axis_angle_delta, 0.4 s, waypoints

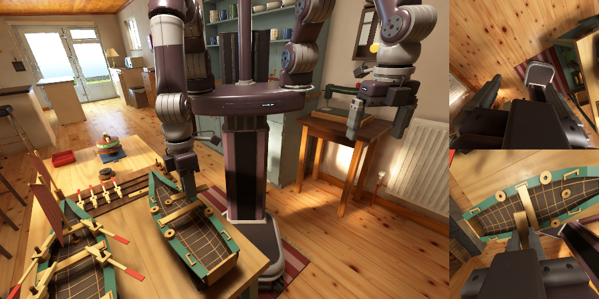R 445 -176 179, 4 3 -100, -87 -50 -5, 21. L 404 288 309, 0 0 -100, 0 -100 0, 94. Base. Camera 872 -42 519, -89 -7 -46, -4 100 -6

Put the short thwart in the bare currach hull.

right position: 9.2 4.6 -2.3; rotation: 0.13 -0.38 0.92 9.0; gripper: 1.5
left position: 0.0 0.0 0.0
